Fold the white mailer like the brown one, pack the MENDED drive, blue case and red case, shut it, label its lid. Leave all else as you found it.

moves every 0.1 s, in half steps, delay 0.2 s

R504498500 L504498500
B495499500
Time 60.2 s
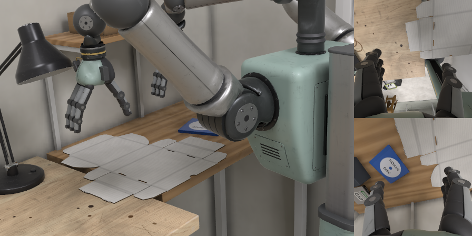C518 R494609661500600500419500441126t500425645i523574647m500574647r477574647e569532639 L447598563500600501581500559126t500576645i523426647m500426647r477426647e475522491

B482495501
B467491502
B456488503
B455489503
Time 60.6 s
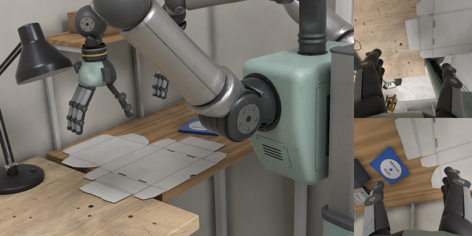C518 R496610659501600499419500441126t500425645i523574647m500574647r477574647e571531637 L450599560501600500580499559126t500576645i523426647m500426647r477426647e477522489

B464491502
L492504506 B479495501
B491501505
B490511516
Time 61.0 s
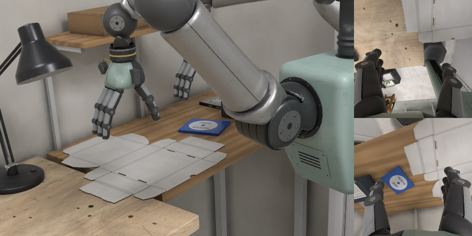C518 R512608644500600500420500440126t500425645i523574647m500574647r477574647e585531625 L467597545499600502580500560126t500576645i523426647m500426647r477426647e492522476

R496502500 B478521532
B466529545
B460533552
B460531550
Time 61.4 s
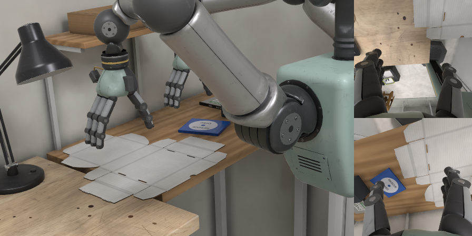C518 R502611634501600498424500435126t500425645i523574647m500574647r477574647e580532617 L463599532500600499576500565126t500576645i523426647m500426647r477426647e495522464

B467526541
B479516527
hold
hold
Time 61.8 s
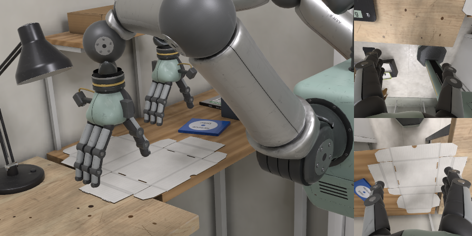C518 R490609594500600501434501425126t500425645i523574647m500574647r477574647e568531592 L465598488500600502566499575126t500576645i523426647m500426647r477426647e506522428

hold
hold
hold
hold
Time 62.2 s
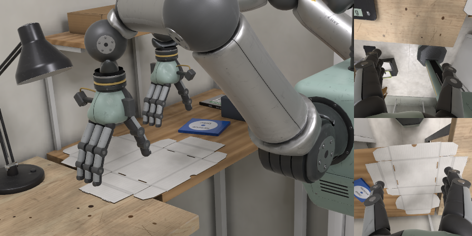C518 R489610598500600499434500425126t500425645i523574647m500574647r477574647e567532590 L465598491500600500566500575126t500576645i523426647m500426647r477426647e507521426

hold
hold
hold
hold
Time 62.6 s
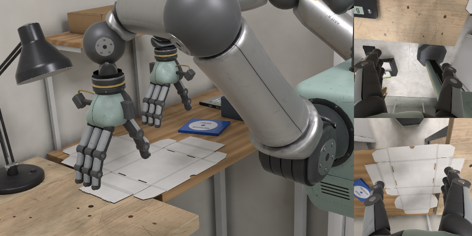C518 R489609595500600500434500425126t500425645i523574647m500574647r477574647e567531589 L465598488500600501566499575126t500576645i523426647m500426647r477426647e507522424

hold
R504490496e496496496 L504492498e498494502
R504482500e496486496 L504482500e496482504
R504472502e496476498 L504470500e496472504
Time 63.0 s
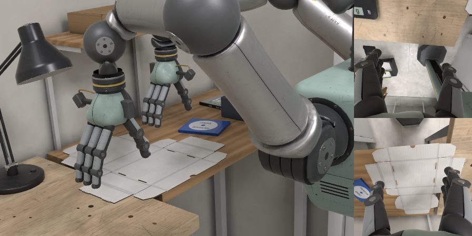C518 R489609595500600500434500425126t500425645i523574647m500574647r477574647e567532590 L465598489500600501566500575126t500576645i523426647m500426647r477426647e507522425

R504462502e496468498 L504462500e496464504
R504454500e496462496 L504452500e498456504
R504448498e496458492 L502446500e502452506
R504448500e496458492 L502448500e500454506
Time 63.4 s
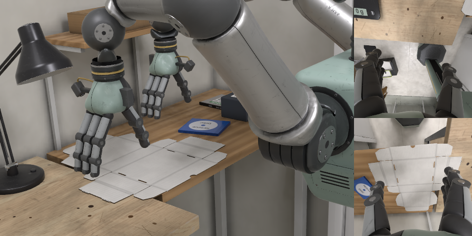C518 R489602596500600500434500425126t500425645i523574647m500574647r477574647e567526589 L465591489500600501566500575126t500576645i523426647m500426647r477426647e507516425

R504454500e496460494 L504454500e498456504
R504458500e494462496 L504458502e496458504
R502458500e494462496 L502456502e496458504
R502460500e494462498 L502458500e496458504
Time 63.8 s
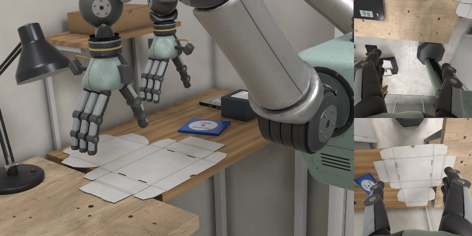C518 R489592595500600500434500425126t500425645i523574647m500574647r477574647e567516589 L465581489500600501566500575126t500576645i523426647m500426647r477426647e508507425

R504458500e496462498 L504458500e496458502
R506460500e496462500 L504458500e496458502
R504458500e496462498 L504456500e496458504
R504456500e496460496 L504454500e498456504
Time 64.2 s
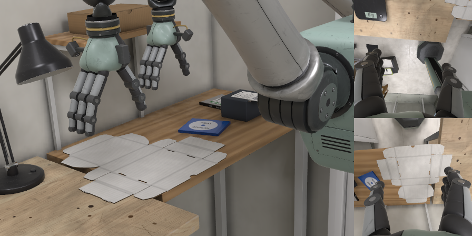C518 R489583595500600500434500425126t500425645i523574647m500574647r477574647e567507589 L465572489500600501566500575126t500576645i523426647m500426647r477426647e508498425

R504458500e496462496 L504458500e496458504
R504458500e496462498 L504458500e496458504
R504456500e494462498 L504458500e496458504
R504458500e494462498 L504458500e496458504
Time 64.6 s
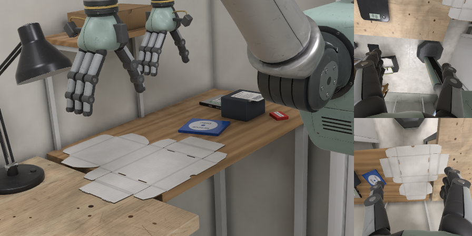C518 R489574595500600500434500425126t500425645i523574647m500574647r477574647e567498589 L465563489500600501566500575126t500576645i523426647m500426647r477426647e508489425

R504456500e496462496 L504456500e496458504
R504458500e496462496 L504458500e496458504
R504456500e496462496 L504456502e496458504
R504458500e496462498 L504456500e496458504
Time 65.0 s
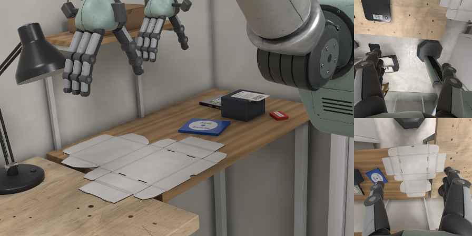C518 R489565595500600500434500425126t500425645i523574647m500574647r477574647e567489589 L465554489500600501566500575126t500576645i523426647m500426647r477426647e508480425

R504458500e496462498 L504456500e496456504
R504462500e496462500 L504460500e494458502
R506470500e494466504 L504468500e490464501
R506480502e496478502 L504480500e492476502
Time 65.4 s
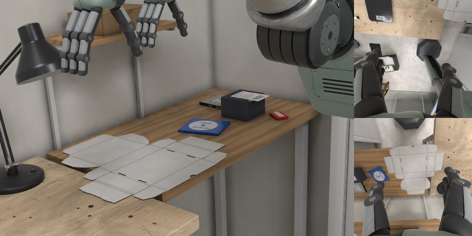C518 R489556595500600500434500425126t500425645i523574647m500574647r477574647e567480589 L465545489500600501566500575126t500576645i523426647m500426647r477426647e508470425

R504490502e496494498 L504490500
hold
hold
hold
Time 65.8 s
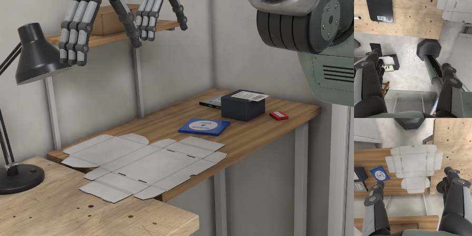C518 R489553595500600500434500425126t500425645i523574647m500574647r477574647e567475590 L465542489500600501566500575126t500576645i523426647m500426647r477426647e507465425

hold
L504498502
L504500502502498500500
L504504500502494498500
L506510498502492496500
L508514500504488494500
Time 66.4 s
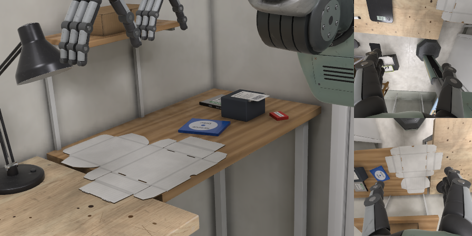C518 R489553595500600500434500425126t500425645i523574647m500574647r477574647e567475590 L465542489500600502565499576126t500576645i523426647m500426647r477426647e507466424

L510516501506486492500
L510518499505482490500
L512524499507480488500
L514528503507478486500
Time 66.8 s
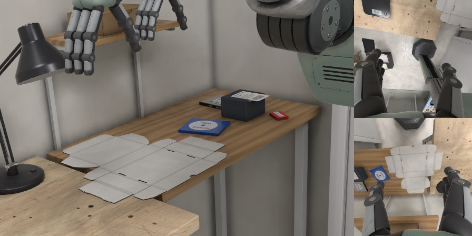C518 R489553595500600500434500425126t500425645i523574647m500574647r477574647e567475590 L466545489505600505557493582126t500576645i523426647m500426647r477426647e505469422

L516530503507474484500
L518532505507472482500
L522536507507470480500e467554480
L524538509505468476500e465560480
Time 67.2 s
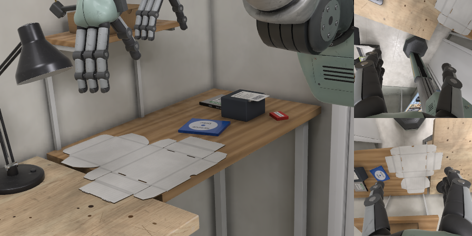C518 R489553595500600500434500425126t500425645i523574647m500574647r477574647e567475590 L469552490515598512540483590126t500576645i523426647m500426647r477426647e500476418

L529540511505466474500
L531542512503466472500
L537544516502464468500
L541542520500464464500
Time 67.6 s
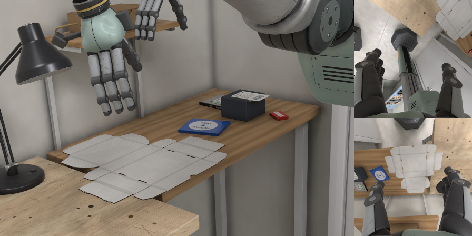C518 R489553595500600500434500425126t500425645i523574647m500574647r477574647e567475590 L474561492529593522513474596126t500576645i523426647m500426647r477426647e494489412

L543540524500464464500
L547540526498464460500e475594487
L554540529494464456500e476600493
L558538531492466454500e484596499
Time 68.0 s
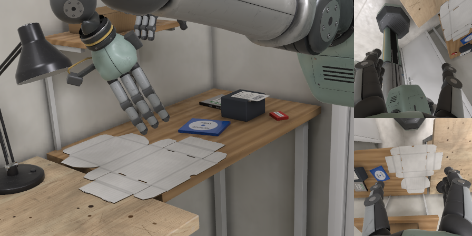C518 R489553595500600500434500425126t500425645i523574647m500574647r477574647e567475590 L482570497546583532480474594126t500576645i523426647m500426647r477426647e488505408

L558534535490466454500
L558534541486466455500e492604508
L546536544482468461500
L532532546481472471500e491566522
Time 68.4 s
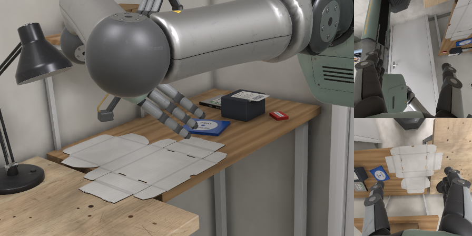C518 R489553595500600500434500425126t500425645i523574647m500574647r477574647e567475590 L494578505562566542449493586126t500576645i523426647m500426647r477426647e485529407

L524528549479476479500e482554533
L523526551479480483500e482548537
L525526553479482485500e478544543
L529524553479484487500e476538547
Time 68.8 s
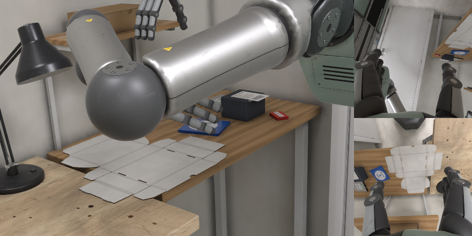C518 R489553595500600500434500425126t500425645i523574647m500574647r477574647e567475590 L500585515567558546435518574126t500576645i523426647m500426647r477426647e482544412

L531520555477486489500e473528553
L535518554476488491500e469522562
L537518554476488493500e469516564
L537518552476490497500e469508566
